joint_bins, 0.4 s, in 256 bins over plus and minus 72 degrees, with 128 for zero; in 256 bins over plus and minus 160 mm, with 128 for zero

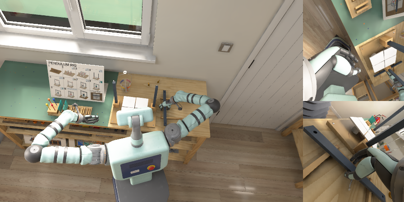R joints 103 99 -119 116 148 -38 -66, 421 -313 25, 0 0 -100, 29 96 0, 36, tips 12 15 104, 20 64 105, 6 64 105. L joints 48 109 -40 131 160 -57 127, 381 201 178, 3 -99 -13, 3 -13 99, 15, tips 12 -25 104, 20 -53 105, 5 -53 105. Torso joints 164. Base. Camera -348 122 1486, 50 -20 -84, -27 -96 7

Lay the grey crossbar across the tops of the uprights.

128 128 128 128 128 128 128 84 128 132 128 128 125 128 128 124 128 128 128 128 128 128 128 128 49 128 128 128 128 128 128 128 128 128 128 128 128 128
